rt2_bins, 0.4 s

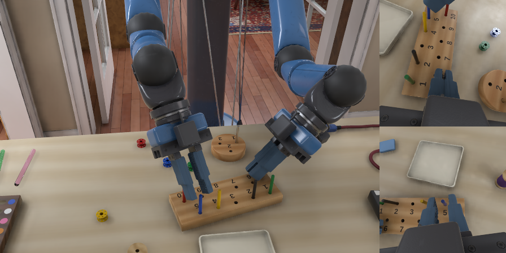R 831 30 70, 53 38 -76, 58 -82 0, 21. L 741 137 38, 31 -64 -70, -90 -43 -1, 4. Camera 1280 58 537, -80 -7 -60, -9 100 0

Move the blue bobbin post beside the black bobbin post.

0 133 131 120 128 128 128 199 128 128 128 128 128 128 236
